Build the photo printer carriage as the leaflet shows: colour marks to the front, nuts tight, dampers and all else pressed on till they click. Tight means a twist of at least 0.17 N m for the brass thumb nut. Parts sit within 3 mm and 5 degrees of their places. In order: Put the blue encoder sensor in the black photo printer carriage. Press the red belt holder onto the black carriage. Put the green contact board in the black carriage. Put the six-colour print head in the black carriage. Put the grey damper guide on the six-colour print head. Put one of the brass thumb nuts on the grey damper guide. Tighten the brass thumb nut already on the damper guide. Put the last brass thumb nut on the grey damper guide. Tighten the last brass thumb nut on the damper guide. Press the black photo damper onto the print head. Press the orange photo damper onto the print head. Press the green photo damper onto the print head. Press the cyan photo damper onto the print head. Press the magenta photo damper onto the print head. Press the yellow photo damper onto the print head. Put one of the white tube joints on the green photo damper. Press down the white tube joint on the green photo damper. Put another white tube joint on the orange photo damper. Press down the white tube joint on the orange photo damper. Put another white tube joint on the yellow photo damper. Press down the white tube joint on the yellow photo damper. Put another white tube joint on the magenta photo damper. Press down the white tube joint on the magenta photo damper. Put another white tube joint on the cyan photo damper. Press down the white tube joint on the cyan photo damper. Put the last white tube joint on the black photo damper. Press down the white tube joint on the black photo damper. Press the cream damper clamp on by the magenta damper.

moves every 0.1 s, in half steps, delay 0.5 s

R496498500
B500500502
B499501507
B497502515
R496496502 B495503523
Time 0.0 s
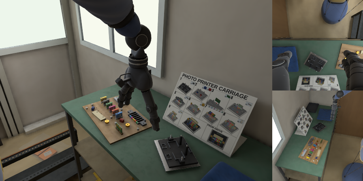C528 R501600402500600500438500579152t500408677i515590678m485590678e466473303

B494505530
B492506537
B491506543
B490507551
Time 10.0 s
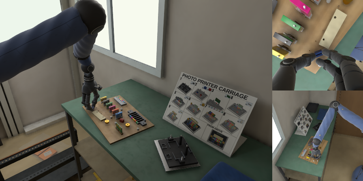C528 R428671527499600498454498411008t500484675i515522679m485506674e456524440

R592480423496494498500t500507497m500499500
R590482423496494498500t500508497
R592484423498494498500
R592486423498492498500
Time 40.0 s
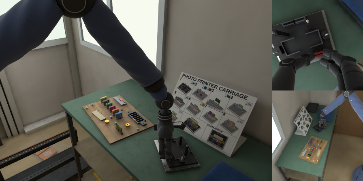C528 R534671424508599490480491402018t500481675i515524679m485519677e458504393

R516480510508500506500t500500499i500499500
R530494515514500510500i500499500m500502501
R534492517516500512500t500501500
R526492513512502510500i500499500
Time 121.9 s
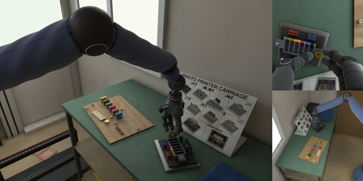C528 R543661452500600500456500590027t500475677i515524678m485524678e469524382

R498498502502396500500
R498496502502396500500
R496500500500398500500
R496508500500398500500
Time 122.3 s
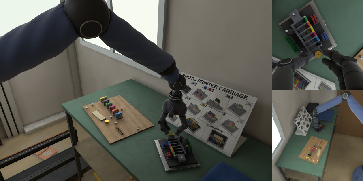C528 R544661452499600499405500532027t500475677i515524678m485524678e465515392

R494514500502396502500
R494514500502396502500
R496508498502424500500
R498500498502466500500
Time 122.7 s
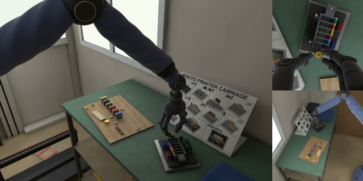C528 R544661453500600500411499454027t500475677i515524678m485524678e460509403

hold
hold
Rt500505500i500496500m500495500
Ri500497500m500497500
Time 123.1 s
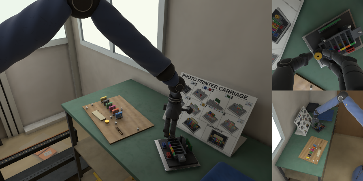C528 R543664453499600499470499405027t500475677i515524678m485524678e456507416

Rt500506498i500496499m500496499
Rt500511495i500490497m500492497
Rt500518491i500484494m500487495
Rt500518491i500483493m500488495
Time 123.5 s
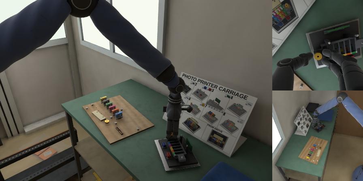C528 R543664453499600500485500401027t500475677i515524678m485524678e455507418

R498496500500504500500t500520492i500480493m500489496
R500496500500524500500t500516494i500482494m500492498
R500496500502548498500t500512496i500485495m500495499e523522473
R500496500502576498500
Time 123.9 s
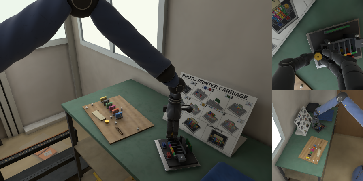C528 R543665453499600500485500401019t500479676i515523678m485519677e455507418

R500496500502596500500
R500496502500602500500t500515494i500483494m500492497
R498496502500604500500t500517493i500482494m500489496
R496498506502606498500t500518491i500482493m500485494
